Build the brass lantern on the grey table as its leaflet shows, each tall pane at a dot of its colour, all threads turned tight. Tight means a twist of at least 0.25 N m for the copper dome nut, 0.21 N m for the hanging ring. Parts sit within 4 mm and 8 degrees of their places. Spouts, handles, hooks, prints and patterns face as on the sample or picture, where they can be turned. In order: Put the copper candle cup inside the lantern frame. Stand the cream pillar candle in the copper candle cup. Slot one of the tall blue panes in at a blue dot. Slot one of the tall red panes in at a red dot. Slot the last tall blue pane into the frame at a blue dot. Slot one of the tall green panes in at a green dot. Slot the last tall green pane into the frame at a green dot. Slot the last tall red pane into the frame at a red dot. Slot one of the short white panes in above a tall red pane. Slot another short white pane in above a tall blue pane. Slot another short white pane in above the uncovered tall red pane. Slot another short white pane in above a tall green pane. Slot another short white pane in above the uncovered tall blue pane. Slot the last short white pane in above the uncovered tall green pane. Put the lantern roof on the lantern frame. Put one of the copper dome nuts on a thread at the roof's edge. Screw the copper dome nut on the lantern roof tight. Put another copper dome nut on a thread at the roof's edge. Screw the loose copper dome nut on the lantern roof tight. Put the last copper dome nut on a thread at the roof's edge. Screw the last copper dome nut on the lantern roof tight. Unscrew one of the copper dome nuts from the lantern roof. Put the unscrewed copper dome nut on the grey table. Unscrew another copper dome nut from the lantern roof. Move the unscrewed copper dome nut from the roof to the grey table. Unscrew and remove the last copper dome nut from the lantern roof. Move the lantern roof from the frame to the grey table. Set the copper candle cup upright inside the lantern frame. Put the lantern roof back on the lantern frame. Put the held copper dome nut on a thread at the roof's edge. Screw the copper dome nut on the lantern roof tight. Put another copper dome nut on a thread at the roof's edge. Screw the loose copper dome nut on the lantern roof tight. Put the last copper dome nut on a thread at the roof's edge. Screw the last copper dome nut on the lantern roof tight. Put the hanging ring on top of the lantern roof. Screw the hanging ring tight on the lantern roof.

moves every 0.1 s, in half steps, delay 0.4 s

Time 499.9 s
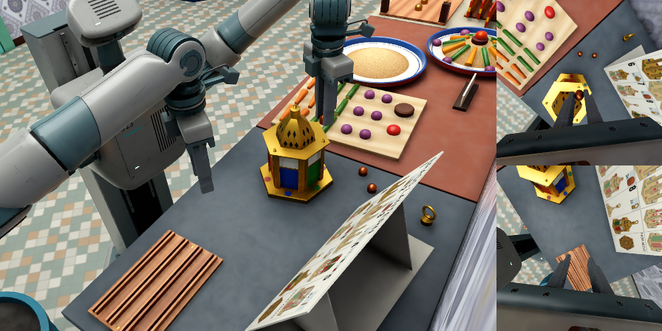C542 R467640398500600500536500407042e403594347 L532648453500600500540500408022e535585538

L499550502
L499560502
L499554502
L498540501
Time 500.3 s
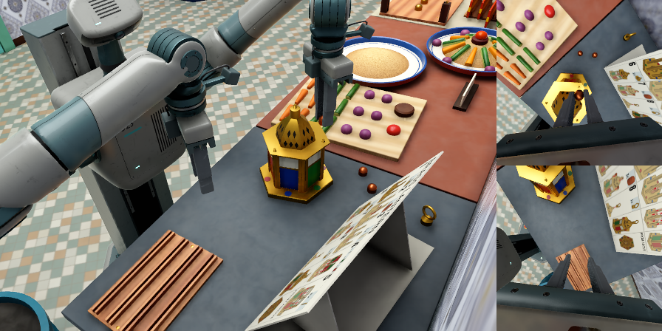C542 R467640398500600500536500407042e403594347 L532649453500600500540500408022e535585538

L498528501
R496500501 L498518499500500500500
L498512501
hold
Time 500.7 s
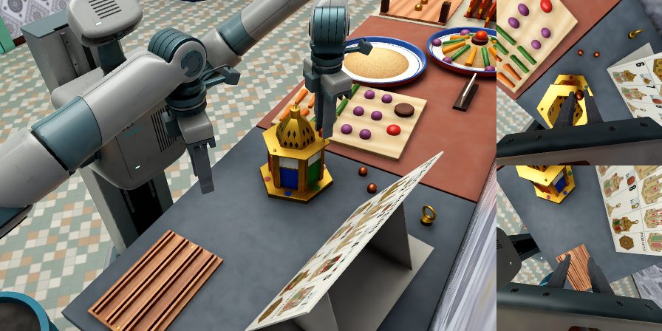C542 R467640398500600500536500407042e403594347 L532658453500600500540500408022e537589538

hold
R498498501
hold
hold
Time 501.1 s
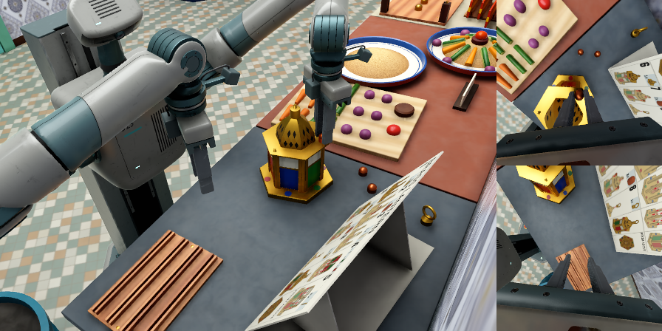C542 R467640398500600500536500407042e403594347 L532661453500600500540500408022e539590538

L496500501
L498504501
hold
L498504501500506500500
L498504501500540500500
L498504501500580500500e513520494
L498504501500610500500
L498504501500622500500
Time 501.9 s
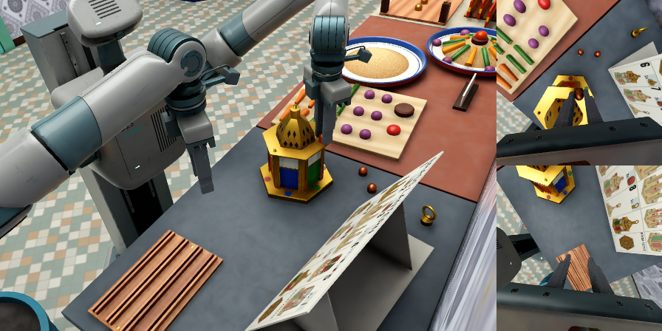C542 R467640398500600500536500407042e403594347 L532661453500600500540500408022e539590538

L498504501500626500500
L498504501500628500500e521536494
L498504501500628500500
L498504501500616500500
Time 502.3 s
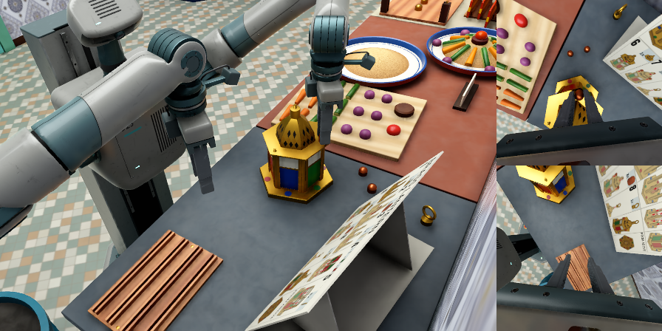C542 R467640398500600500536500407042e403594347 L532661453500600500499500400022e540593537

L498504501500546500500
L498504501500464500510e496492499
L498504501500400500505
L498502501500372500500
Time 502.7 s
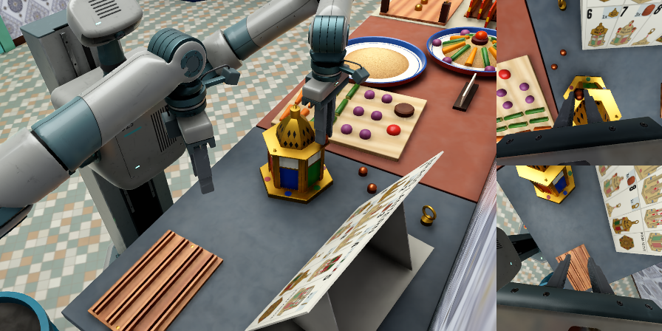C542 R467640398500600500536500407042e403594347 L532662453500600500433500426022e543598537

L496496501500366500500e481464499
L498496501500364500500
L498496501500364500500
L498498501500378500500
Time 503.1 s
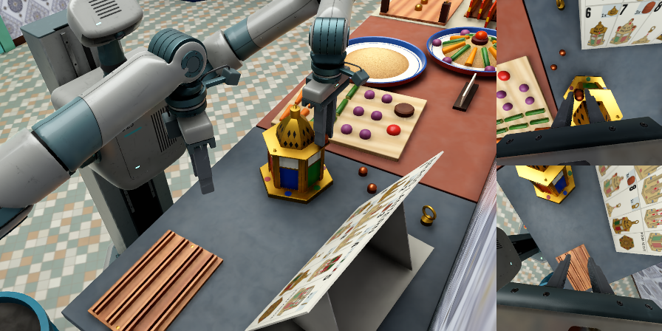C542 R467640398500600500536500407042e403594347 L532662453500600500446500416027e544599537

L498498501500452500500e491486496
L498498501500540500489
L498498501500608500500
L498498501499636498500
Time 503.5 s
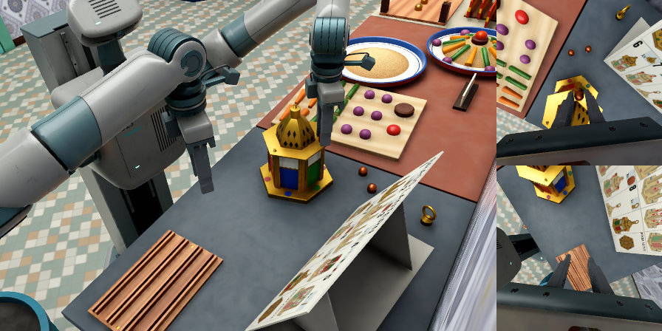C542 R467640398500600500536500407042e403594347 L532662453500600500520500402027e540593537

L498498501499644498500e523538493
L498498501500646500493
L498498501500648500504e519534493
L498498501500632500500
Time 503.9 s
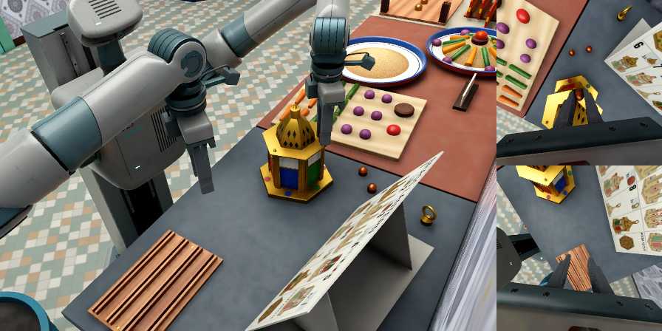C542 R467640398500600500536500407042e403594347 L532662453499600500503500400023e540593537

L498498501500554500500
L498498501500464500510
L498498501500394500505e486474502
L498498501500364500500
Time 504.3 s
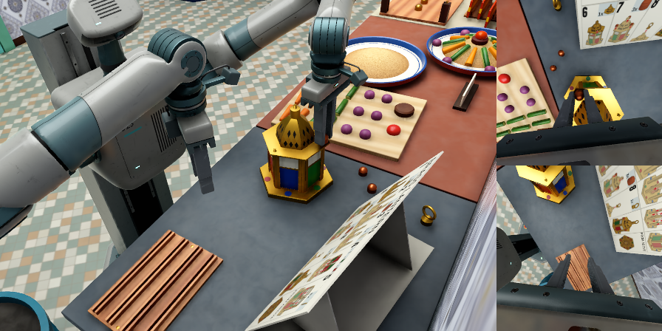C542 R467640398500600500536500407042e403594347 L532662453500600500428500431023e544599537

L498498501500354500500
L498498501500354500500e479462500
L498498499499354498500
L496498501500368500500
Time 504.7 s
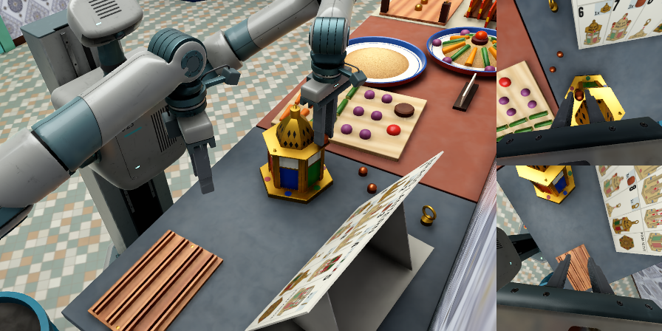C542 R467640398500600500536500407042e403594347 L532662453500600500440500420028e544600537

L496498501500446500500
L498498501500536500488e507510494
L498498501500608500500
L498498501500636500500
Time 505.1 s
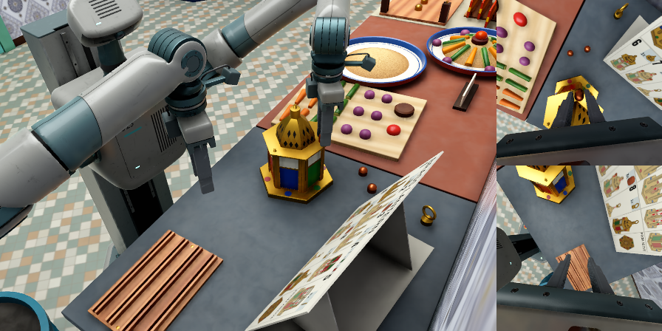C542 R467640398500600500536500407042e403594347 L532662453500600500518500402028e540593538

L498498501499644498500e523538493
L498498501499646498500
L500498500500648500500
L500498500500632500500e517532493
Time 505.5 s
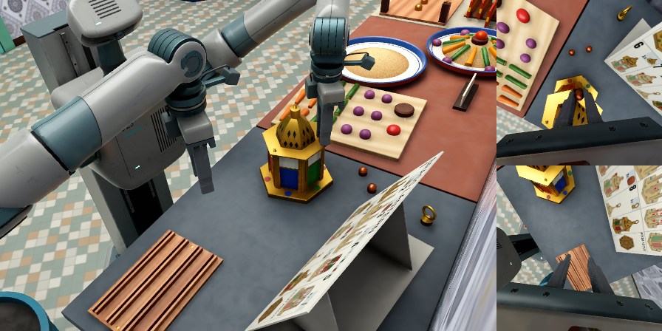C542 R467640398500600500536500407042e403594347 L532662453500600500492500400022e541595537

L498498501500554500500
L498498501500464500510
L498498499500394500506
L498498501500364500500e482466501
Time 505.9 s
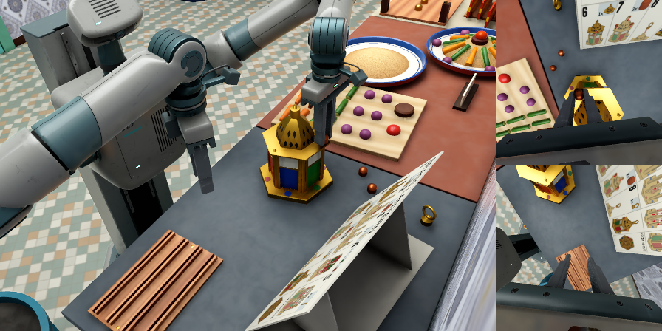C542 R467640398500600500536500407042e403594347 L532662453500600501428500431022e544599537

L498498501500354500500
L498498501499354498500
L498498501499354498500e477460498
L498498501500368500500
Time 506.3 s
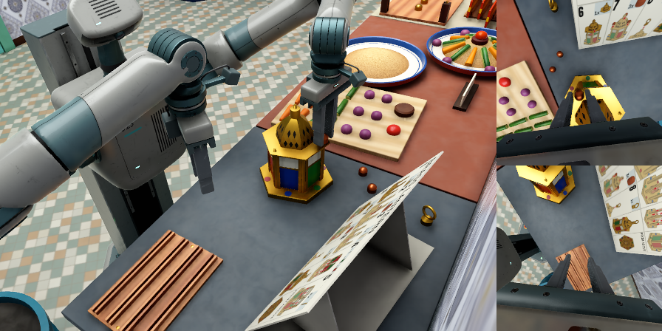C542 R467640398500600500536500407042e403594347 L532662453500600500440500420028e544600537

L498498501500442500500
L498498501500530500488
L498498501500598500500e517526493
L498498501500628500500
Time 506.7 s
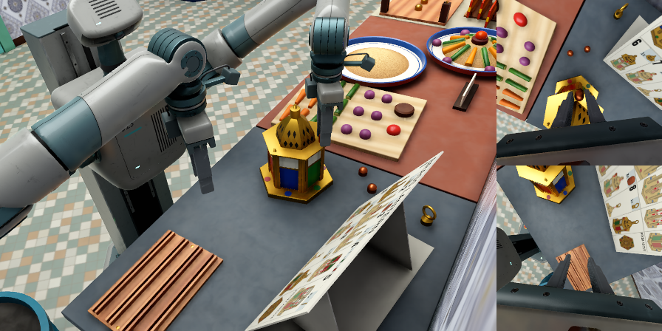C542 R467640398500600500536500407042e403594347 L532662453500600500527500404028e540592538

L498498501500636500500
L498498501500638500500
L498498501500636500500e519534493
L498498501500630500504
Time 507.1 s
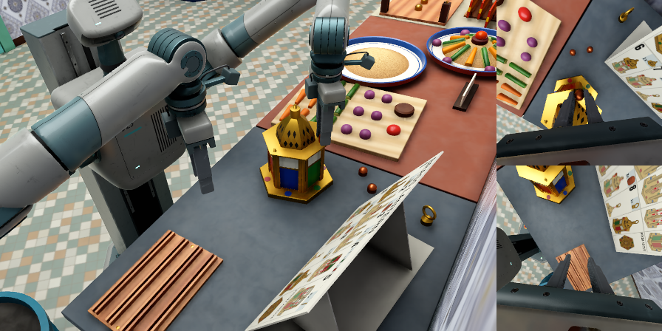C542 R467640398500600500536500407042e403594347 L532662453500600500497500400023e541594537

L498498501500594500500
hold
hold
hold
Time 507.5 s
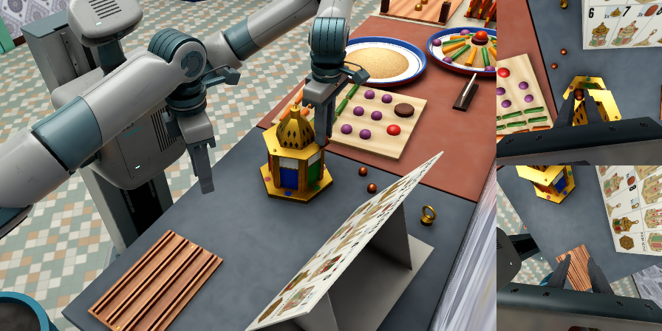C542 R467640398500600500536500407042e403594347 L532662453500600500428500431023e544600537

hold
hold
hold
hold
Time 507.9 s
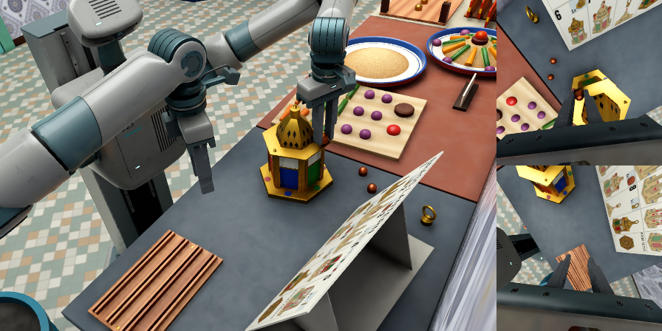C542 R467640398500600500536500407042e403594347 L532662453500600500414500449023e545602536

L498498501500458500510
L498498501500414500505e490478501
L498498501500378500500
L498498501500366500500
L496498501500364500500e481466499
L498498501500364500500
L498496499499364498500
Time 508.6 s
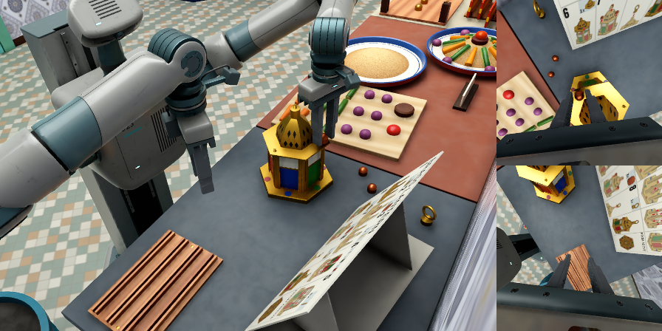C542 R467640398500600500536500407042e403594347 L532662453500600500425500434028e545601537

L498496501502378499500
L498498501502452499500e490484494
L498498501500540500488
L498498501500608500500
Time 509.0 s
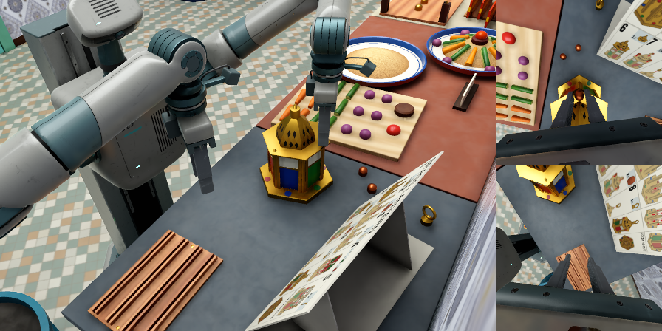C542 R467640398500600500536500407042e403594347 L532662453499600500492500400028e541595538

L498498501500638500500
L498498501500646500500e523538493
L498498501498646501500
L498498501498646501504
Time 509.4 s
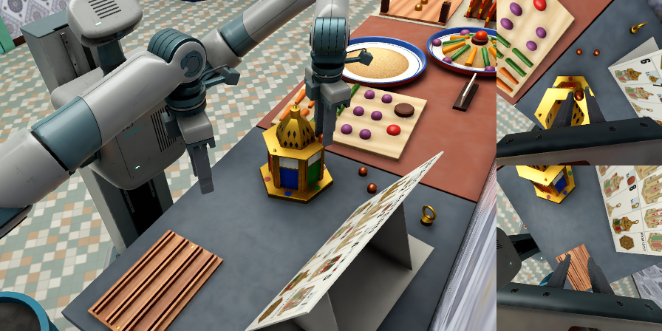C542 R467640398500600500536500407042e403594347 L532662453500600500522501402022e540593537

L498498501498630501500e517532495
L498498501500554500500
L498498501500464500510
L498498501500394500505
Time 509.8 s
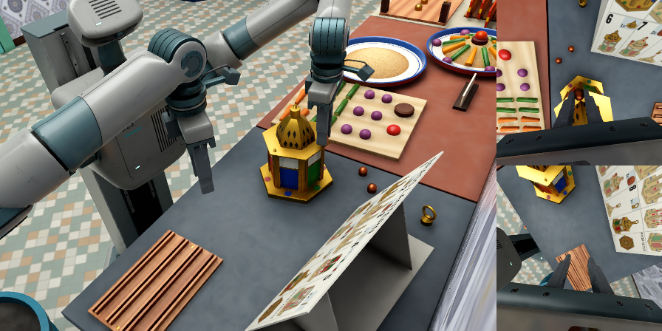C542 R467640398500600500536500407042e403594347 L532662453500600501452501412022e543598537

L498498501498364501500e482468503
L496498501500356500500
L496498501500354500500
L496498501500354500500e477460498
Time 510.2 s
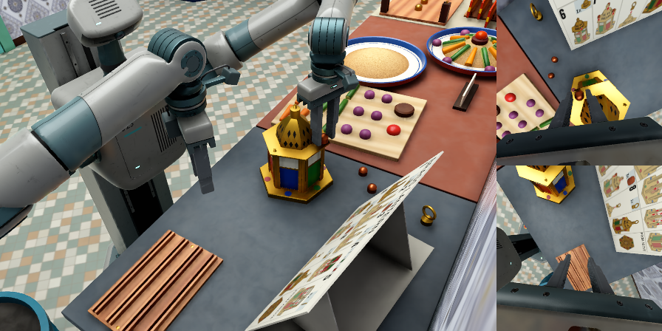C542 R467640398500600500536500407042e403594347 L532662453500600501420501439032e545601536

L498498501500368500500
L498498501500446500500
L498498501500536500488
L498498501500606500500
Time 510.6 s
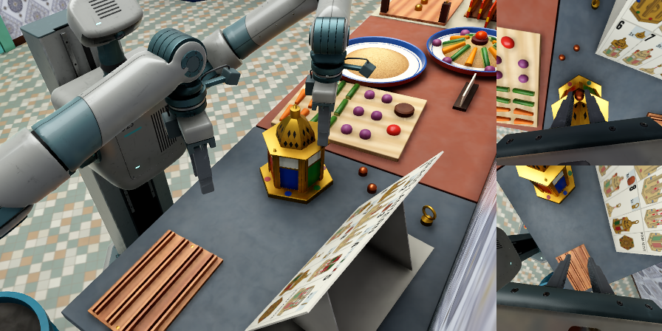C542 R467640398500600500536500407042e403594347 L532662453500600500487500401027e542595537

L498498501500636500500e523536493
L498498501499646498500
L498498501500648500500
L498498501498648501500e519538495
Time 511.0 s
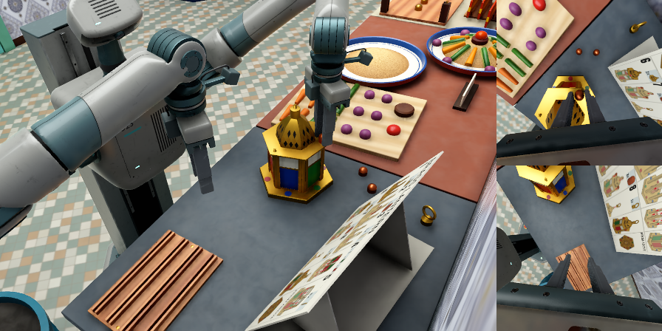C542 R467640398500600500536500407042e403594347 L532662453500600500529500404022e540592538

L498498501498632501500
L498498501498554501500
L498498501500464500510
L498498501500392500505e488474501
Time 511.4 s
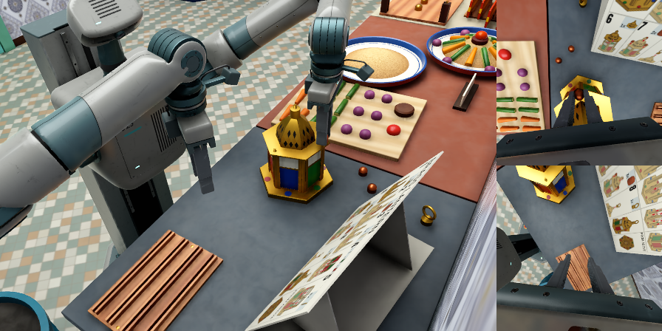C542 R467640398500600500536500407042e403594347 L532662453500600501453501412022e543598537

L498498499500362500500
L498498501500354500500
L498498501500354500500e478462504
L498498501499354498500
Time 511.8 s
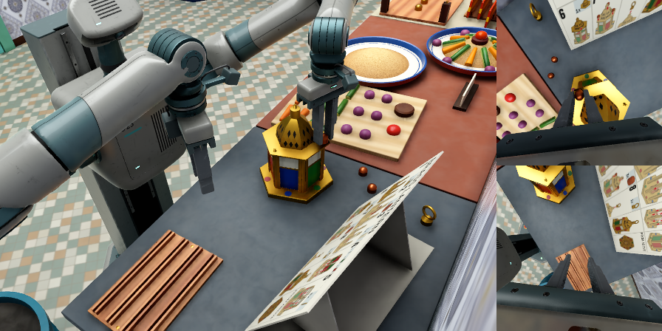C542 R467640398500600500536500407042e403594347 L532662453500600501420501440032e545601536

L498498501499368498500
L496498501500444500500
L498498501500530500489
L498498501500598500500e517528495
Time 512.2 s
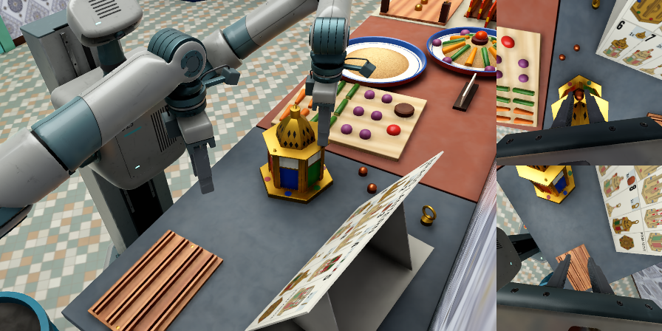C542 R467640398500600500536500407042e403594347 L532662453500600500487500401027e542595537

L500498500500628500500
L498498501500636500500
L498498501500638500500e521534494
L498498501500636500500
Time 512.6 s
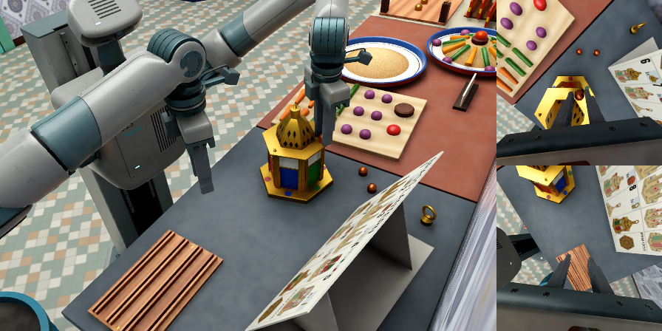C542 R467640398500600500536500407042e403594347 L532662453500600500531500405027e540592538

L498498501500630500500
L498498501500594500500
hold
hold
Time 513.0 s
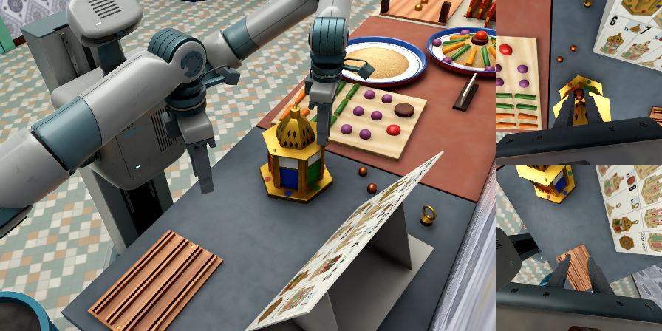C542 R467640398500600500536500407042e403594347 L532662453500600500459500409023e543598537

hold
hold
hold
L498498499500458500510e494488500
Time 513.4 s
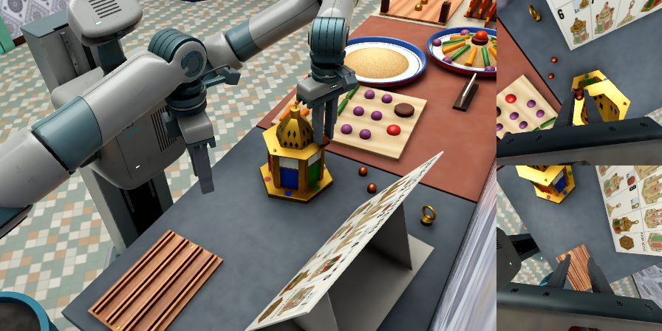C542 R467640398500600500536500407042e403594347 L532662453500600500414501448023e546602536

L498498499500414500505
L498498501500378500500
L498498501500366500500e482466503
L498498501500364500500
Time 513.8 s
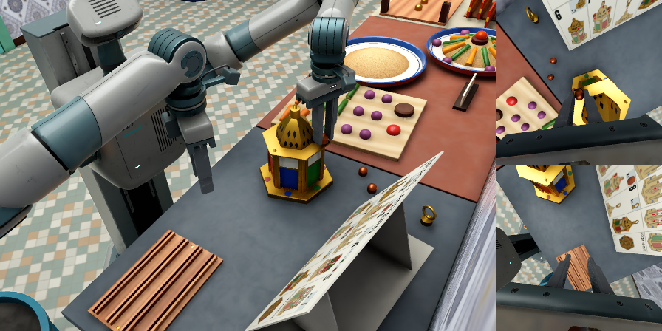C542 R467640398500600500536500407042e403594347 L532662453500600500414500448023e546602536

L498498501500364500500
L498498501499364498500e479464500
L498498501499378498500
L496498501500452500500
